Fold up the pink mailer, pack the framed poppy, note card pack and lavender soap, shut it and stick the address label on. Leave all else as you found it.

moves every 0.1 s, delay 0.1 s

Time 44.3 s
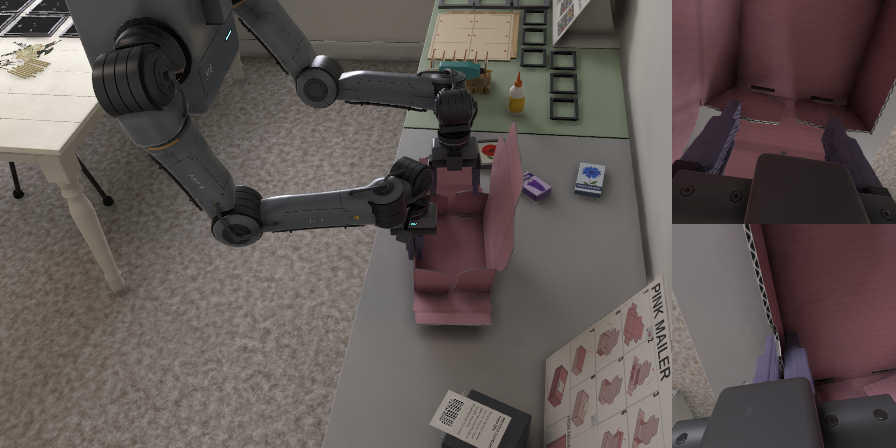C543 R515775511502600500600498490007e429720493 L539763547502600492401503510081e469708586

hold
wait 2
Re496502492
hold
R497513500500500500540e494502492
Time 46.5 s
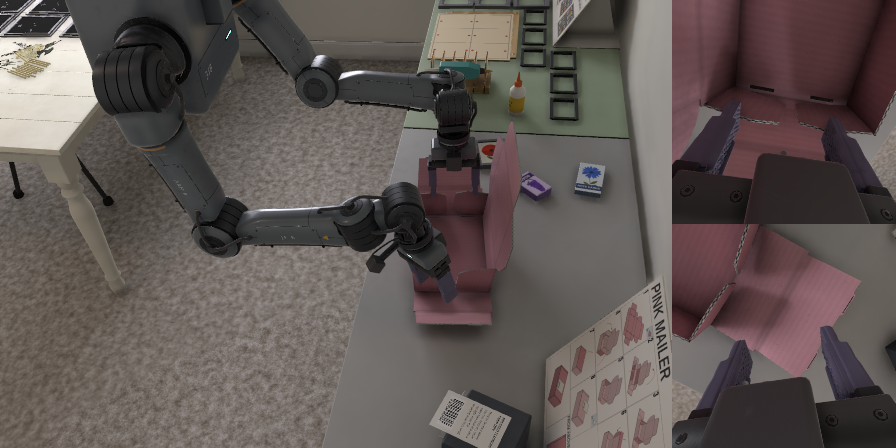C543 R523755465528596498550484415068e422722487 L539763547501600492401502510081e469708586

R501520450510537500500
R501528464507528500500
R499530481504516500500
R499525496501506500500
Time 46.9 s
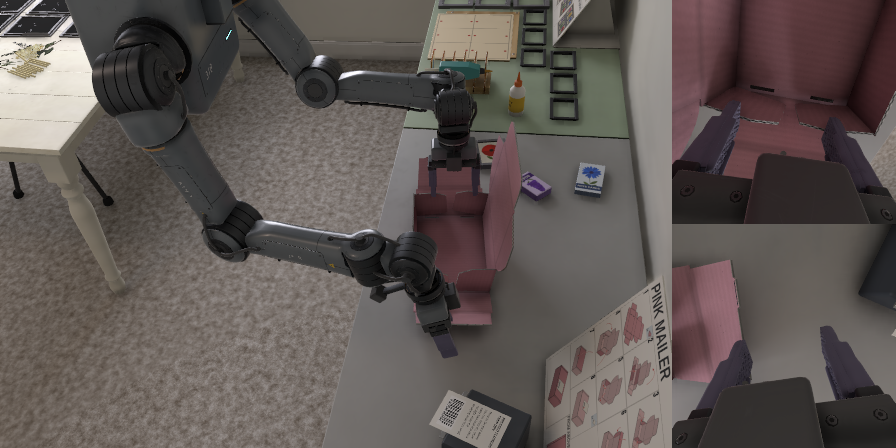C543 R524763443526597498496499400068e429721483 L539763547501600492401502510081e469708586

R502511512
R504495522
R506477528
R508464533
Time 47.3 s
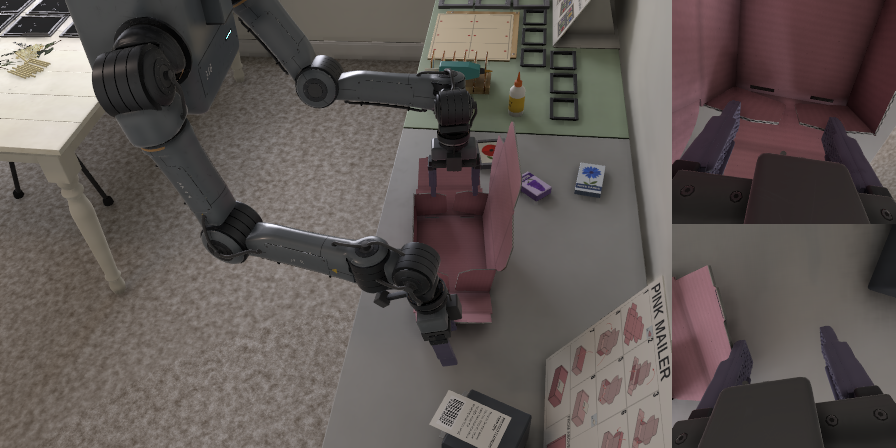C543 R525767446526597497490499401068e428721482 L539763547501600492401502510081e469708586

R511464539
R512471543
R512480549
R512489552
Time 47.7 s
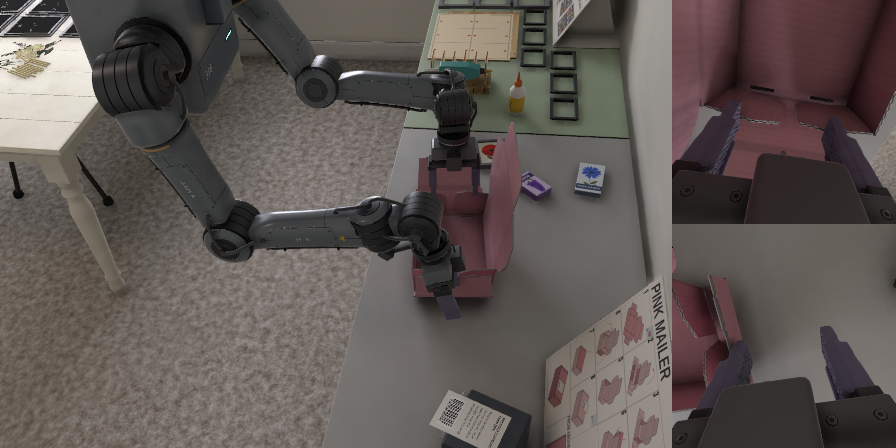C543 R529752462526596497490499400068e429721483 L539763547501600492401502510081e469708586

R509501552
R507511548
R504522534
R501528519
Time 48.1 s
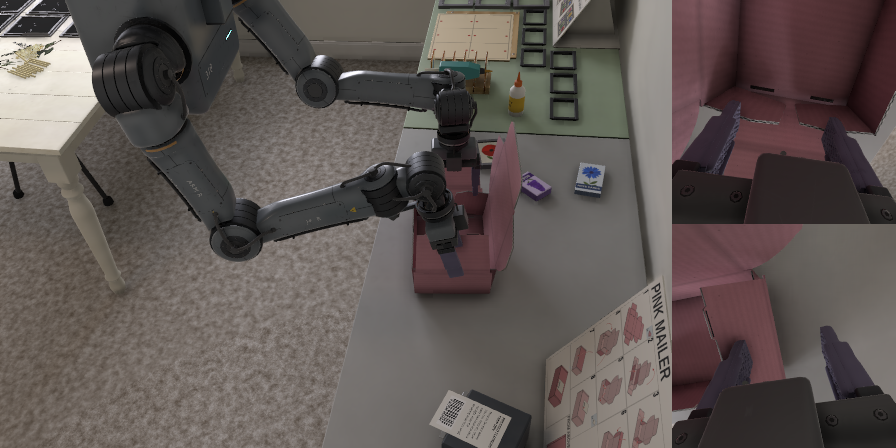C543 R533751485526597497490499400068e430720483 L539763547501600492401502510081e469708586

R498528506
R498524498
R499521495500499496500
R501520495499499491500
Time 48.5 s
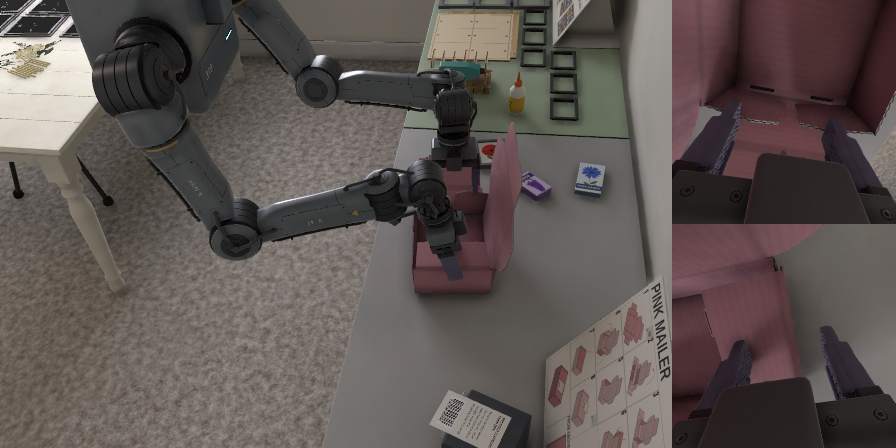C543 R533762490526596497490500401068e429721484 L539763547501600492401502510081e469708586

R503524496498500488500 L494512501500500504500
R504525498498500487500e481504498
R503523498498500488500e484503500
R501520498498500491500
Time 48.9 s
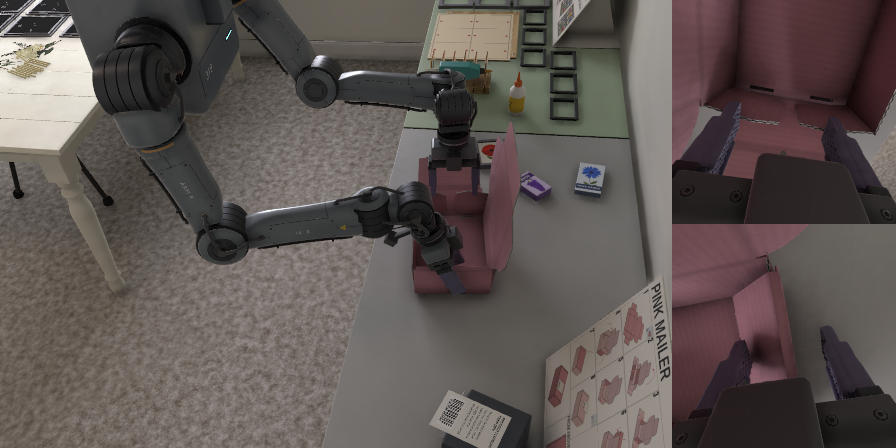C543 R535771489542591497491501400068e422722484 L539763547501600491401502510081e469708586

R500513498498500495500
hold
hold
hold
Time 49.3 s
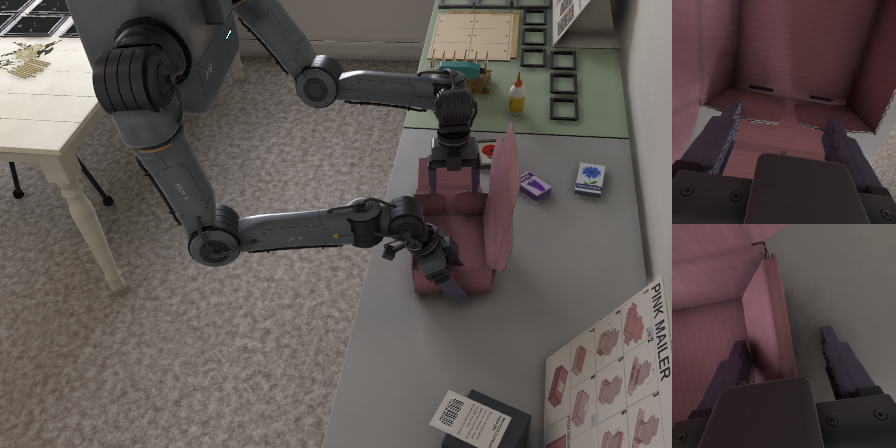C543 R536777489549587496491500400069e419723483 L539763547501600491401502510081e469708586

R499500498500500500460
R499500498500500500460
R499500498500500500460
hold
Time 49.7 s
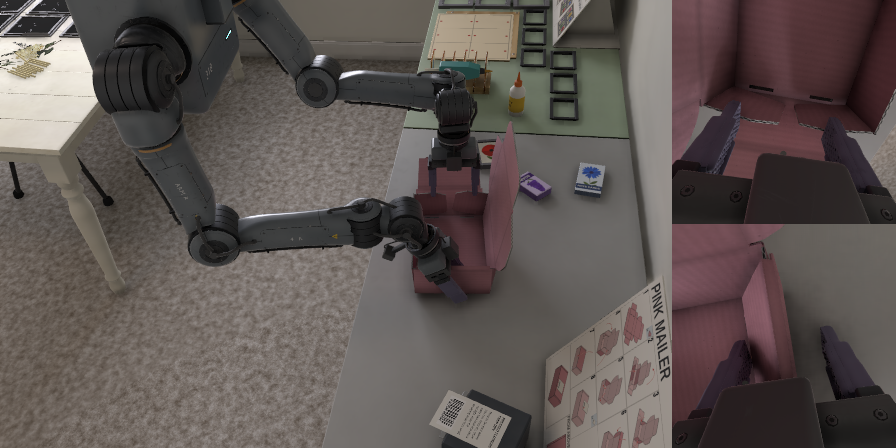C543 R536777489549587496491500400069e419723483 L539763547501600491401502510081e469708586

hold
R498500498499501500460
R498500495499501499462
hold
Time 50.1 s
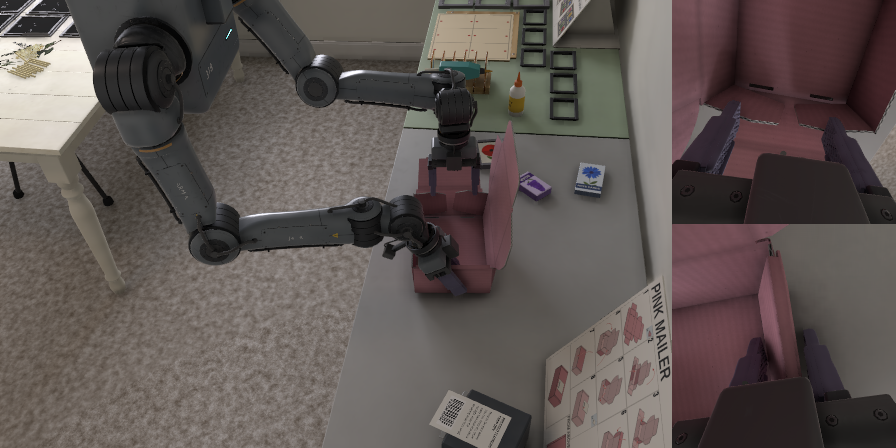C543 R536777490549587496491501400031e419723484 L539763547501600491401502510082e469708586

L494512499
hold
R498502498
R498507499
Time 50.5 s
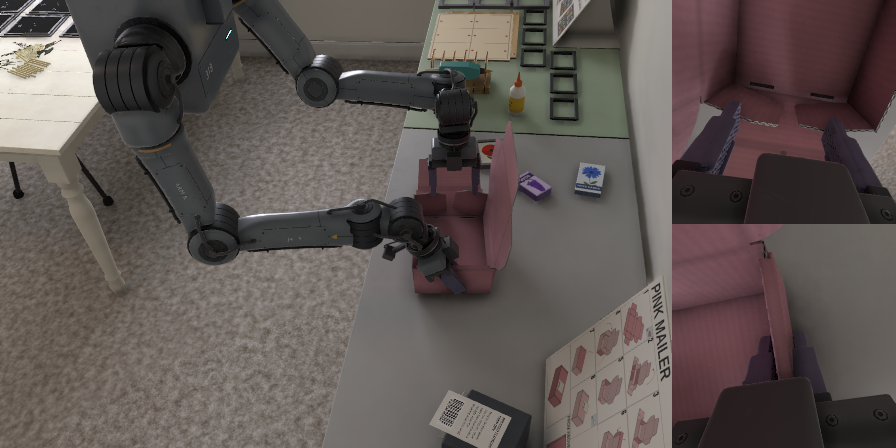C543 R536776489550587497491502400018e418723484 L539764547501600492400502510081e469708586

R497511501
R496515501
R495521501
R495522501
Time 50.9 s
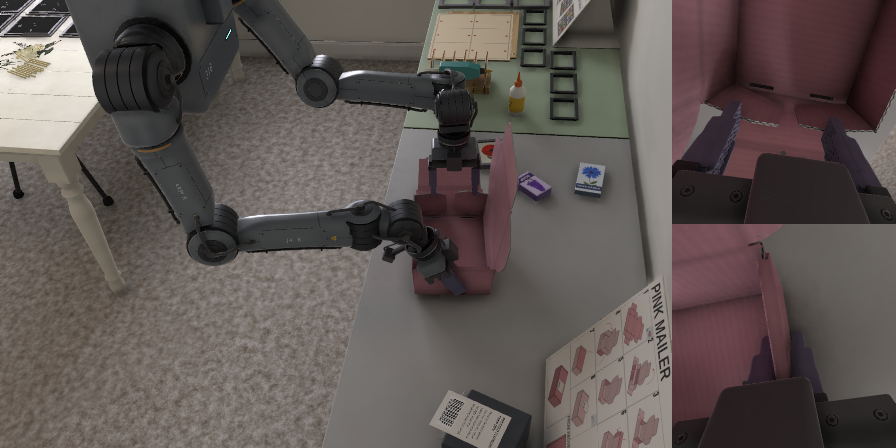C543 R536777488550586497491501400015e418723484 L539764547501600492400501510080e469708586

hold
hold
hold
hold
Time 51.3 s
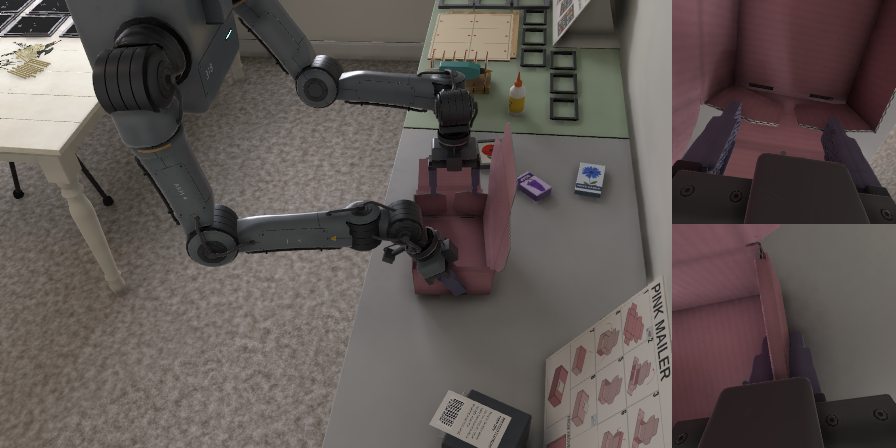C543 R536777488551586496490501400013e418723483 L539764547500600492400501510080e469708586

R498501501500500500500
hold
hold
hold
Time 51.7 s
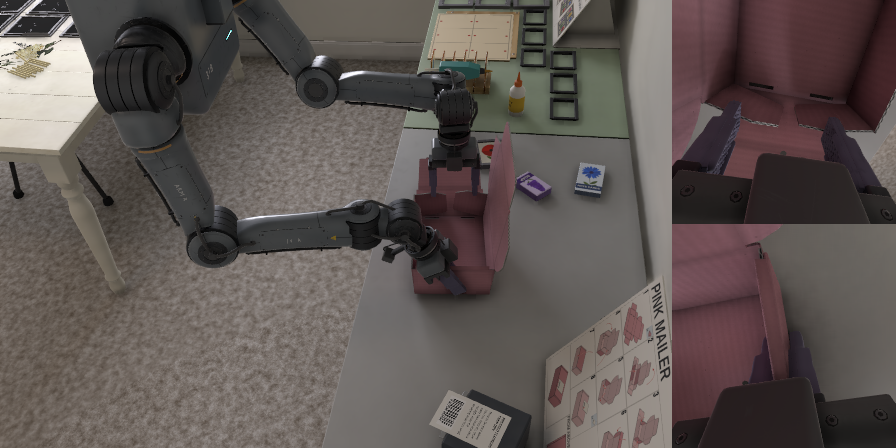C543 R536778488551586495490500400013e418723483 L539764547500600492400501510080e469708585

hold
R499500500500500500500
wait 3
R499502500500500500508
R498510501
R496519503500500501500
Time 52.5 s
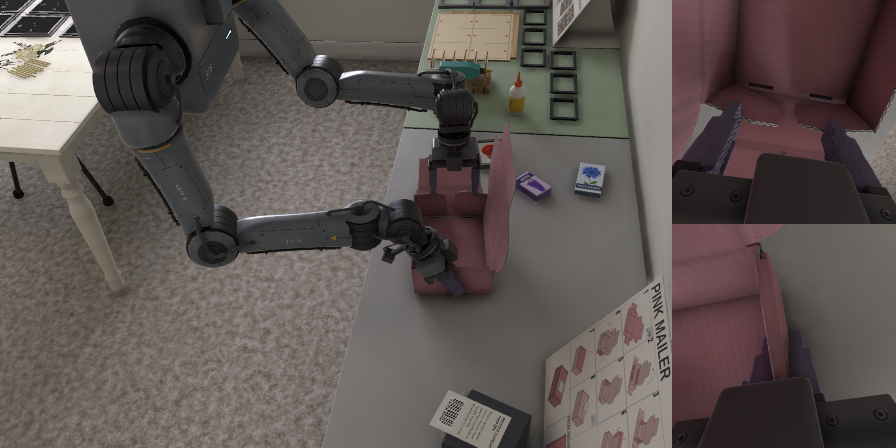C543 R536777488551586495490500400013e418723483 L539764547500600492400501510080e469708585

R496521503
R496520503
hold
R497519503
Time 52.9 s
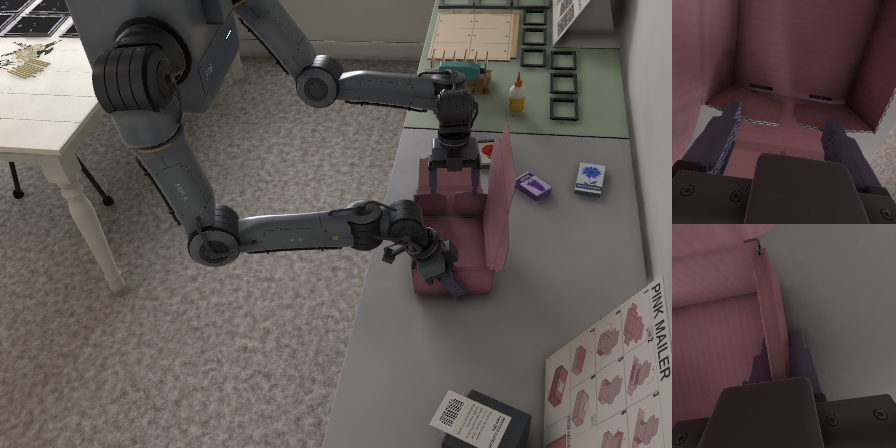C543 R536779488549587495490500401014e419723483 L539764547500600492400501510080e469708585

R497519503
hold
hold
hold
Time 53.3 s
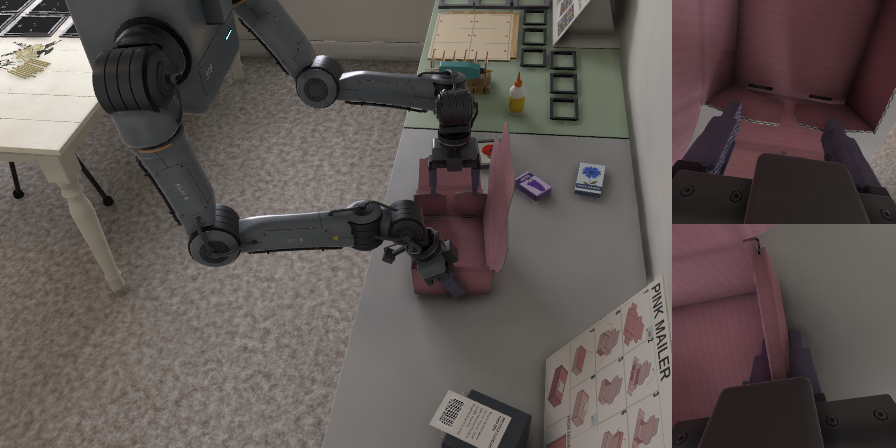C543 R536779488548587495490500401014e419723483 L539764547500600492400501510080e469708585

R498512502500499498510
R499505502
R500497502
R502491502
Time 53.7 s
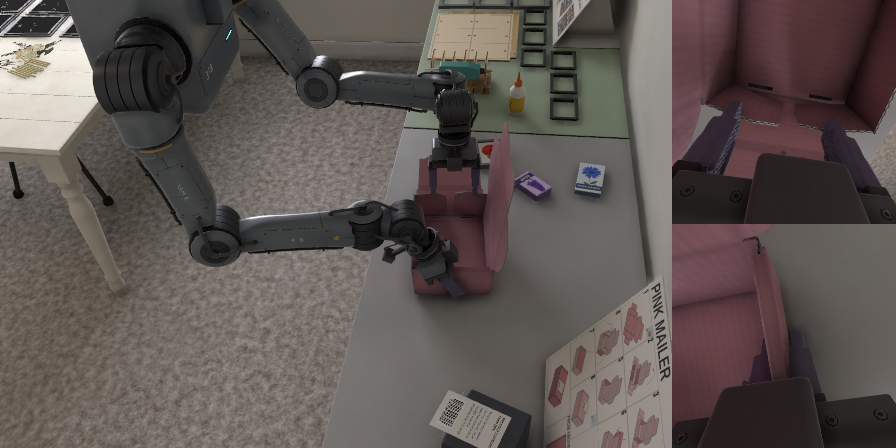C543 R535779488547588495490500401015e419723483 L539764547500600491400501510080e469708585

R501493501
hold
hold
hold
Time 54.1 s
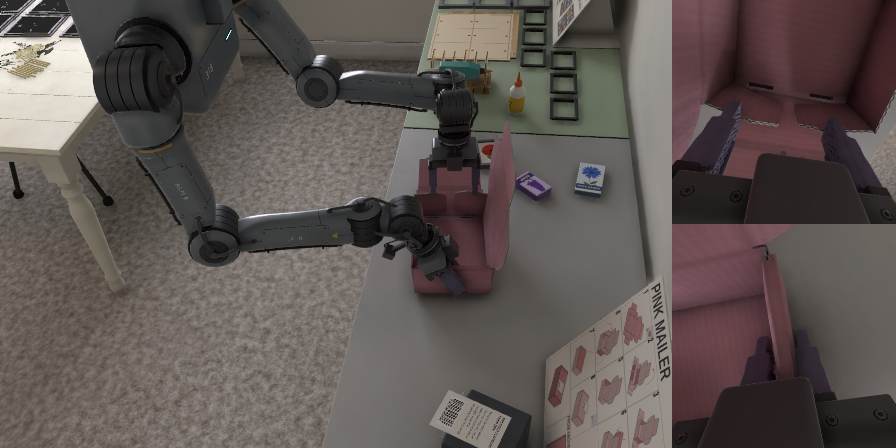C543 R536776489550587496491500400024e419723483 L539764547500600491400501510081e469708585

hold
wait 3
R499501498
hold
hold
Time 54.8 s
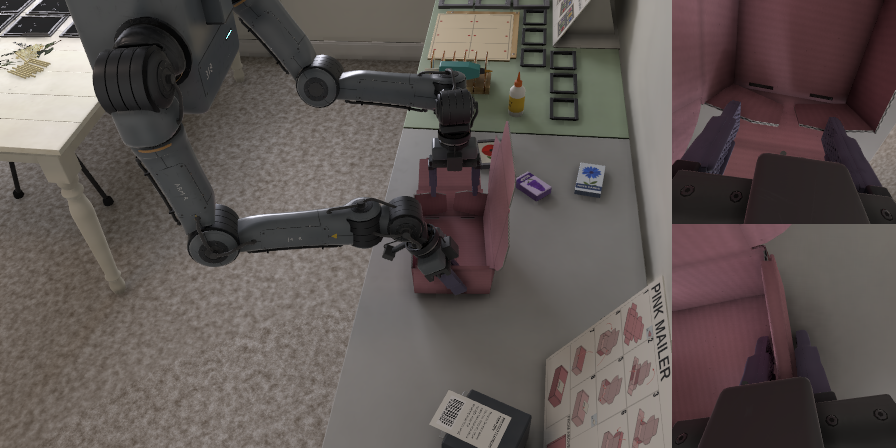C543 R536776489550587495491500400024e418723483 L539764547500600491400501510081e469708585

hold
R499500499500500500483
hold
hold
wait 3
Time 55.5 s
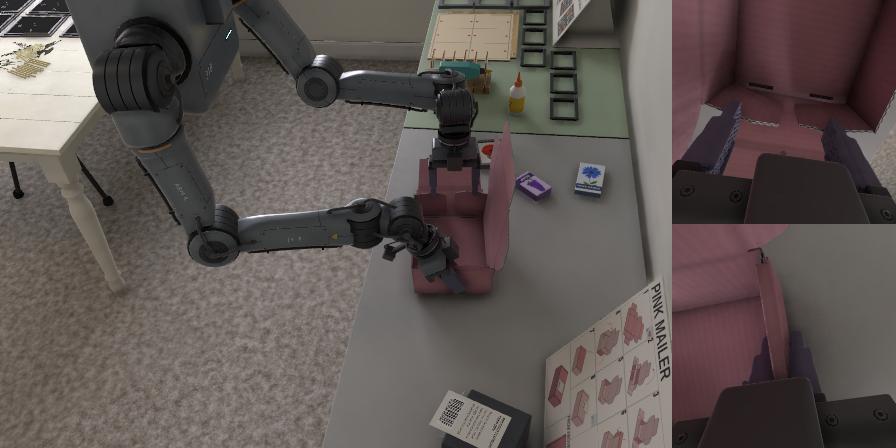C543 R536776488550587495490500400013e419723483 L539764547500600492400501510081e469708585

R498504501
R498510501
R497515502
R495520502
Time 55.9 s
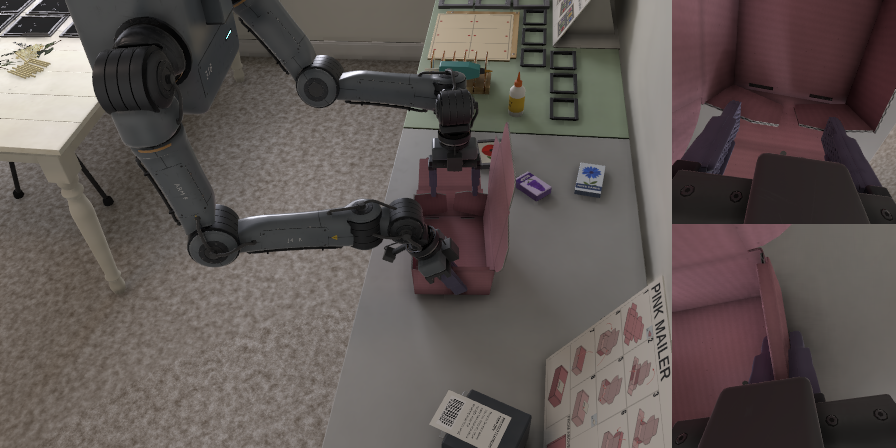C543 R536777488550586495490500400013e419723483 L539764547500600492400501510081e469708586

R495523502
R494523502
hold
hold
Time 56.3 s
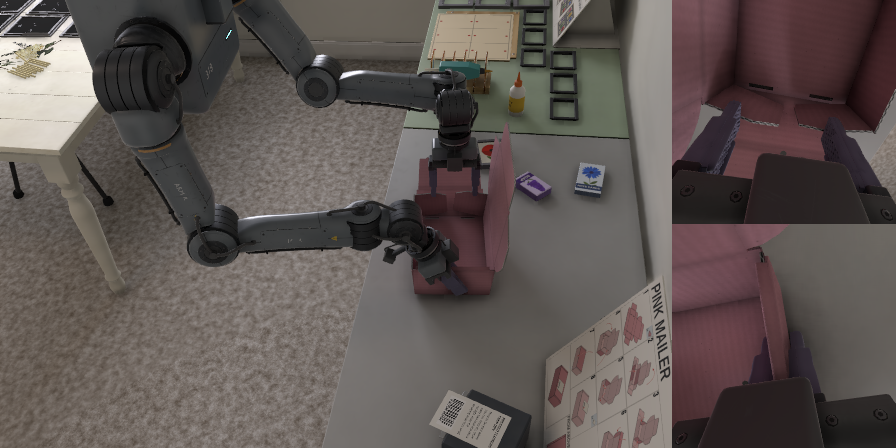C543 R537778488551586495490500400013e418723483 L539764547500600492400501510080e469708586

hold
hold
R497501501500500500500
hold
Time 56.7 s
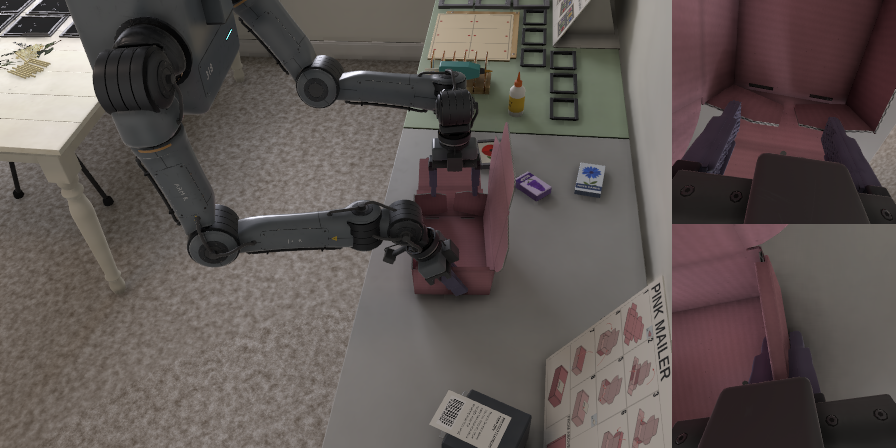C543 R537778488551586495490500400013e418723483 L539764547500600492400501510080e469708586

hold
hold
R499501501
R498501500500500500500
hold
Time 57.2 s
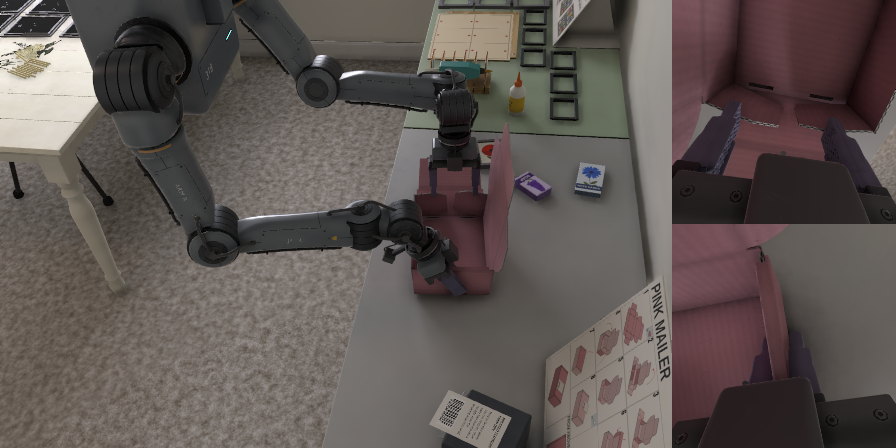C543 R536778488550586495490500401013e418723483 L539764547500600491400501510080e469708585

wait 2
R498501500500500500507
R497509501
R496518502500499501500
R495521502
R495522502
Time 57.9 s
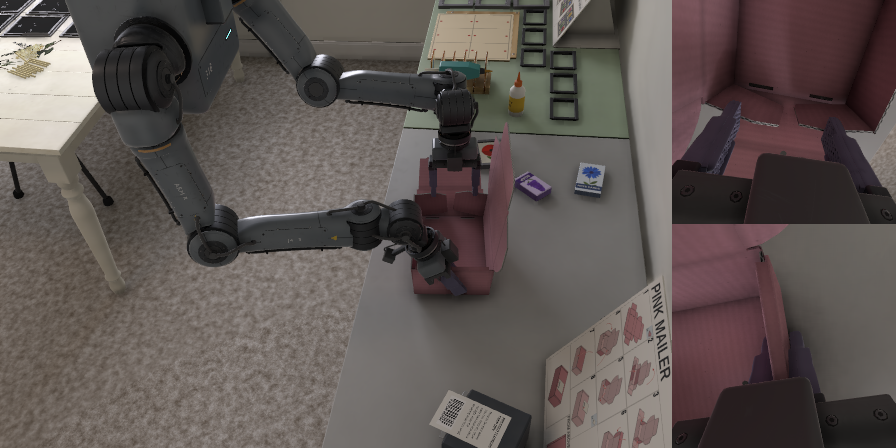C543 R536778488550586495490500401014e418723483 L539764547500600492401501510080e469707586

hold
R496520502
hold
hold
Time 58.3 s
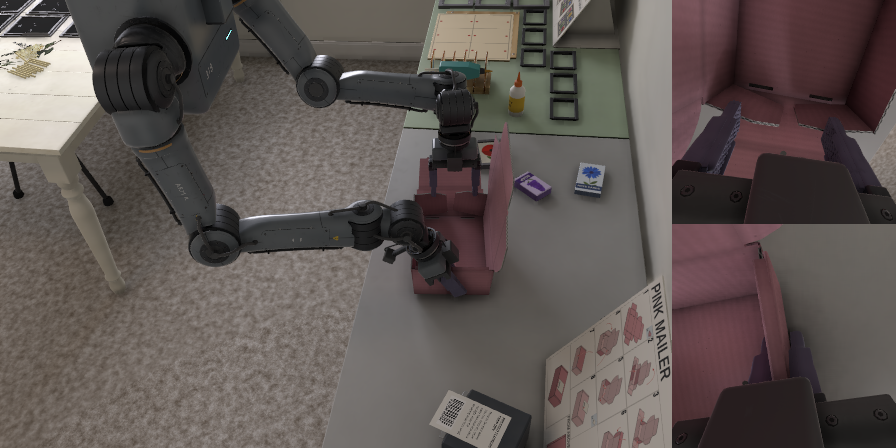C543 R536779488549587495490500401014e419723483 L539764547500600492400501510080e469708585

hold
R497518502500499499510
R497512502
R499505501500499498500
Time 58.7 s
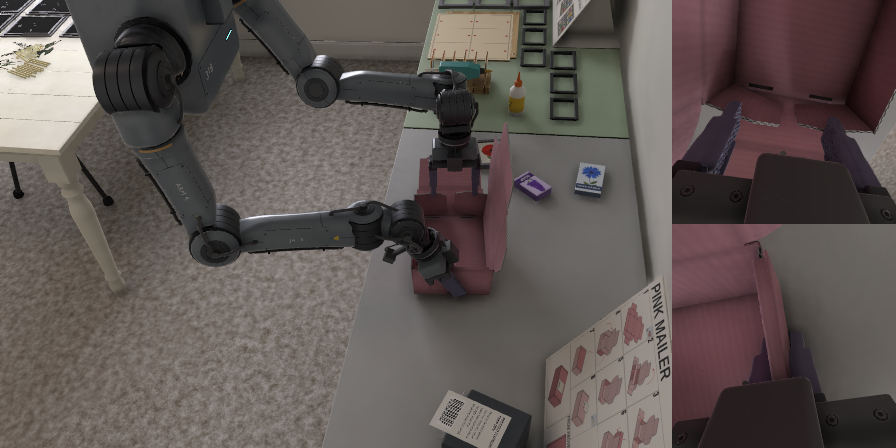C543 R536779488548588495490500401014e419723483 L539764547500600492400501510080e469708585

R500498501
R501492501
R501493500
hold
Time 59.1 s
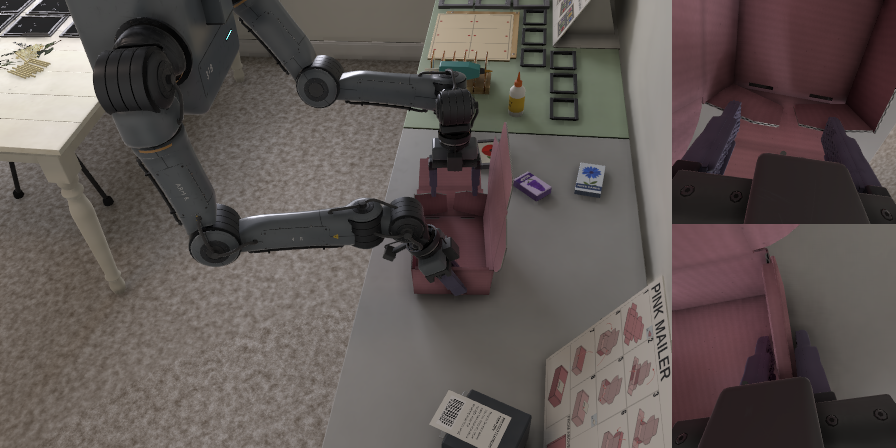C543 R536776489549587496491500400024e419723483 L539764547500600491400501510080e469708585

hold
hold
R498501499500500500483
hold
hold
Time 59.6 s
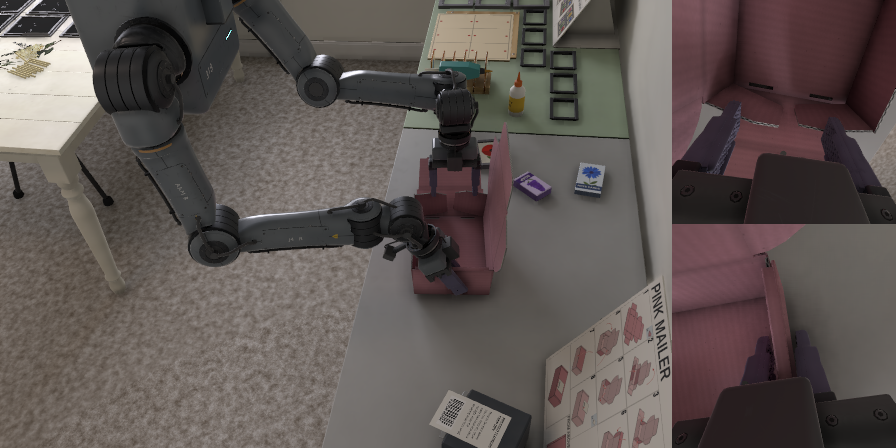C543 R536776488550587495491500400024e419723483 L539764547500600492401501510080e469708586

hold
hold
hold
hold
